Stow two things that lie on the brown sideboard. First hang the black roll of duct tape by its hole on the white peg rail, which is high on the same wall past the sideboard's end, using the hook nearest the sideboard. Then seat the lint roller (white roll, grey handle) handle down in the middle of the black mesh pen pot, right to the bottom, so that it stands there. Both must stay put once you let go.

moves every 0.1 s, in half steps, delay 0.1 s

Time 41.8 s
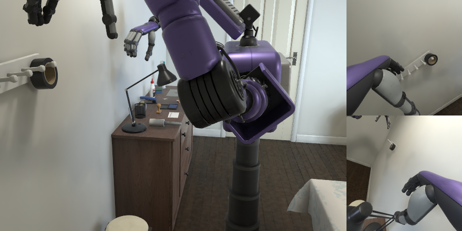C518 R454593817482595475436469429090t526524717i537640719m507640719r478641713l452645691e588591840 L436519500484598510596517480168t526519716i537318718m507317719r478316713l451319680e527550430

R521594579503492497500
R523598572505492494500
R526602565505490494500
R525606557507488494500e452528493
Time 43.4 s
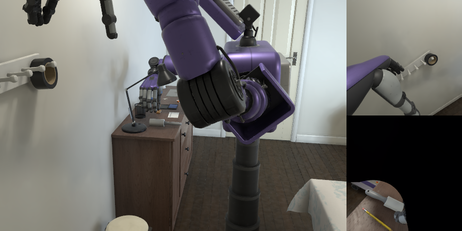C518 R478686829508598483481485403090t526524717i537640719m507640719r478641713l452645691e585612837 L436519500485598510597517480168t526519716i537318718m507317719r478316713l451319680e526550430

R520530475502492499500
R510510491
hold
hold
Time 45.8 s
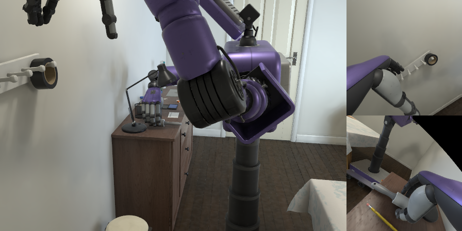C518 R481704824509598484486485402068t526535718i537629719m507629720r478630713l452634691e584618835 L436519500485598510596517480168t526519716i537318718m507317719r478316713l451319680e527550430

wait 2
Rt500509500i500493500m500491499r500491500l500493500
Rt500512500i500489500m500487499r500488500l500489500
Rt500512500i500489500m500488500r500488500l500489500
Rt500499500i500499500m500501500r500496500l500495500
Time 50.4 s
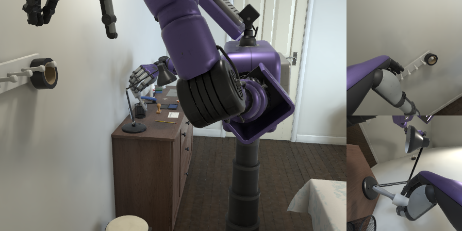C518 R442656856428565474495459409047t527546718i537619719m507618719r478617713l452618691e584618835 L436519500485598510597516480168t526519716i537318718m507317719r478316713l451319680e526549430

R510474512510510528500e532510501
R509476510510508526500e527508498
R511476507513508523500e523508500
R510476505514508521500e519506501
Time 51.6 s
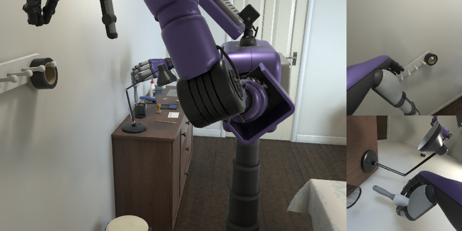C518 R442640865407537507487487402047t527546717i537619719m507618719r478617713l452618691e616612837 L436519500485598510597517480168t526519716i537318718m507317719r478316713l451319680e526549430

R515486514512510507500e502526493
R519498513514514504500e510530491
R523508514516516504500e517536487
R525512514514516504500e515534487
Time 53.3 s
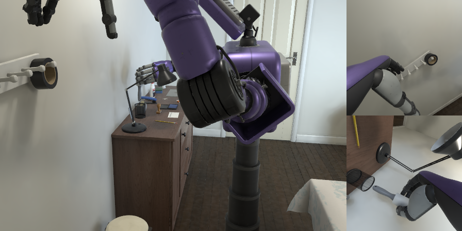C518 R449642873409529530470504405047t527546717i537619719m507618719r478617713l452618691e629628830 L436519500485598510597517480168t526519716i537318718m507317719r478316713l451319680e526550430

R503520495502500499500
R500544494501500498500
R500566494499500498500e476506503
R503574495499500498500e475512501
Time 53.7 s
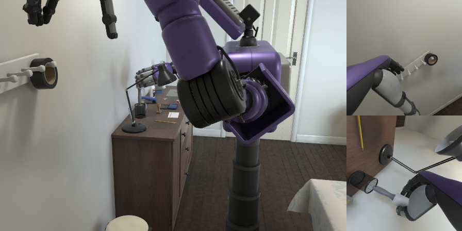C518 R448650873410531530470505405047t527546717i537619719m507618719r478617713l452618691e629629829 L436519500485598510597517480168t526519716i537318718m507317719r478316713l451319680e527550430

R505576496e474524497
R505572496e472528496
R503560497t498508498i500495499r500499500e470522496
R503544497e470516498
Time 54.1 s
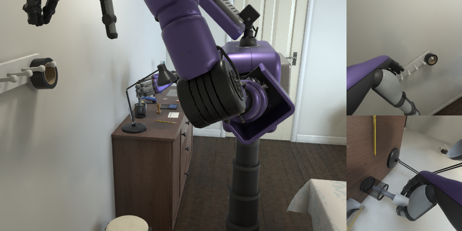C518 R448667873410531530470505405047t526546717i537619719m507618719r478617713l452618691e628636826 L436519500485598510597517480168t526519716i537318718m507317719r478316713l451319680e526550430

R503520497e472504504
Re476496509
hold
hold
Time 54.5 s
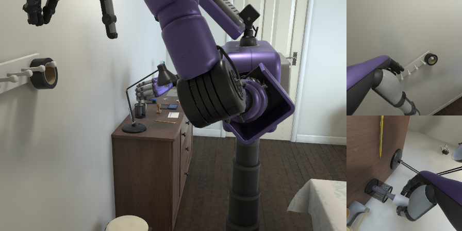C518 R448670872410531530470505405047t526546717i537619719m507618719r478617713l452618691e628638826 L436519500485598510597517480168t526519716i537318718m507317719r478316713l451319680e526550430

R504502501498500501500
R506510500496500501500e469524495
R506512498497500503500e467534489
R504506499e469526493
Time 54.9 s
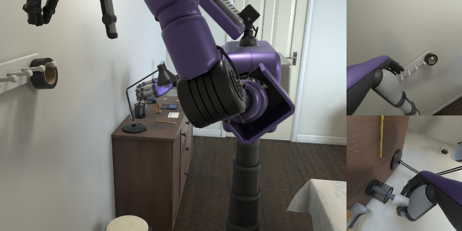C518 R449672873410531529470503405047t526546717i537619719m507618719r478617713l452618691e626642824 L436519501485598510597517480168t526519716i537318718m507317719r478316713l451319680e526550430

R504502499e473512500
hold
hold
hold
hold
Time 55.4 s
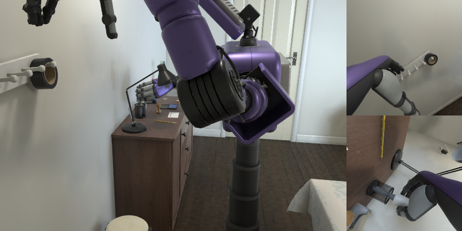C518 R449672873410531530470503405047t526546717i537619719m507618719r478617713l452618691e626643823 L436519500485598510597517480168t526519716i537318718m507317719r478316713l451319680e526550430

hold
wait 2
Rt498492500i499502499m500502499r501502499l500505500
Rt498491501
Rt499491500m501502499r501503499l500505500
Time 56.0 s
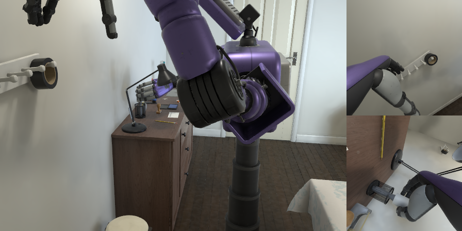C518 R449672873410530530470503405054t524540717i536620718m507620718r479619713l452622691e626643823 L436519500485598510597517480168t526519716i537318718m507317719r478316713l451319680e526549430

Rt499492500i500505500m500504500r500504500l500505500
Rt499496500i501505501m500504501r500504500l500505500
Rt499499500i501505501m500505501r499504500l500505500
Ri501505501m500505501r499504500l500504500
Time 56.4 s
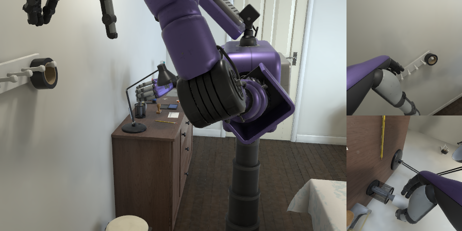C518 R449672873410530530470503405066t523533718i537625719m507624718r479623712l452628691e626643823 L436519500485598510597517480168t526519716i537318718m507317719r478316713l451319680e526550430

Rt500501500i500504500m500504501r499504500l500504500
Ri500503500m500504501r500504500l500503500
hold
Ri500501500
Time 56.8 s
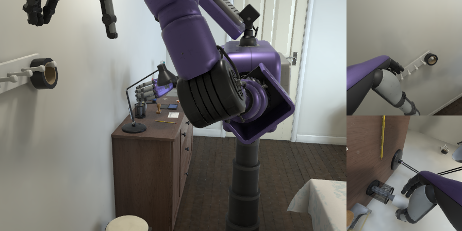C518 R449672873410530530470503405069t523534718i537629719m507630719r478628712l452632691e626643823 L436519500485598510597517480168t526519716i537318718m507317719r478316713l451319680e526550430

hold
hold
hold
hold
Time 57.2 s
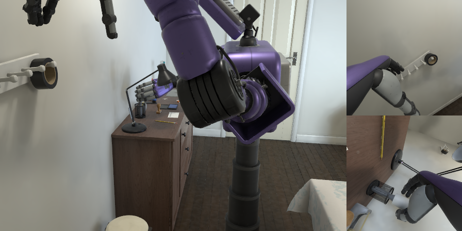C518 R449672873410530530470503405070t523534718i537630719m507630720r478629712l452632691e626643823 L436519500485598510597517480168t526519716i537318718m507317719r478316713l451319680e526550430

hold
hold
hold
hold
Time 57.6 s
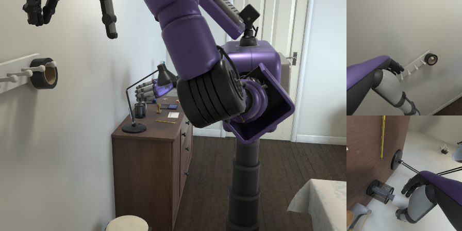C518 R449672873410530530470503405070t523534718i537630719m507630720r478629712l452632691e626643823 L436519500485598510597517480168t526519716i537318718m507317719r478316713l451319680e526549430

hold
hold
hold
hold
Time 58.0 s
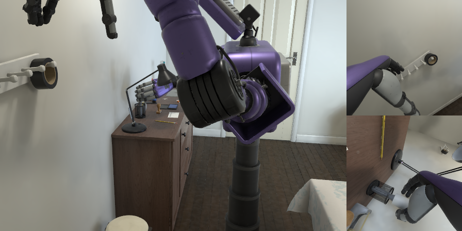C518 R449672873410530530470503405070t523534718i537630719m507630720r478629712l452632691e626643823 L436519500485598510597517480168t526519716i537318718m507317719r478316713l451319680e526549430

R504498501
R509498502
R520498496
R534498488
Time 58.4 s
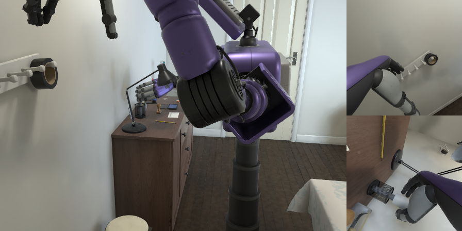C518 R451672873410531530470503405070t523534718i537630719m507630720r478629712l452632691e627644823 L436519500485598510597517480168t526519716i537318718m507317719r478316713l451319680e526549430

R549492481
R556486479e529500491
R556482479e529494493
R551482481e522494496
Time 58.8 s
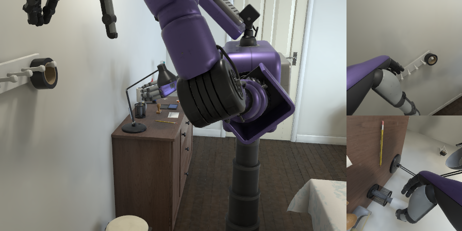C518 R462669869410530530469504405070t523534718i537630719m507630720r478629712l452632691e639645818 L436519500485598510597517480168t526519716i537318718m507317719r478316713l451319680e526549430

R537484485
R526488488
R515492494
hold
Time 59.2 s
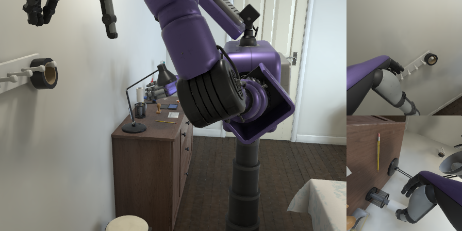C518 R468667867410531530469504405070t523534718i537630719m507630720r478629712l452632691e644645816 L436519500485598509597517480168t526519716i537318718m507317719r478316713l451319680e526549430

hold
hold
hold
hold
R501498498
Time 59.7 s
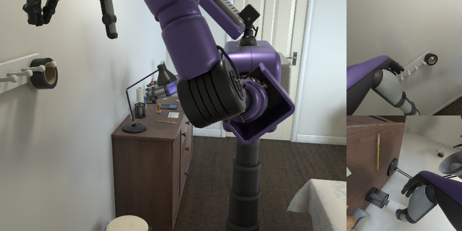C518 R468667867410530530470503405070t523534718i537630719m507630720r478629712l452632691e644645816 L436519500485598510597517480168t526519716i537318718m507317719r478316713l451319680e526549430

R499500498
hold
hold
hold
hold
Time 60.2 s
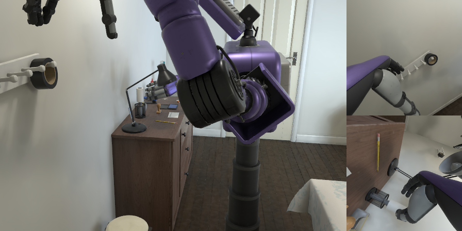C518 R468667867410530530470503405070t523534718i537630719m507630720r478629712l452632691e644645816 L436519500485598510597517480168t526519716i537318718m507317719r478316713l451319680e526549430

hold
hold
hold
hold
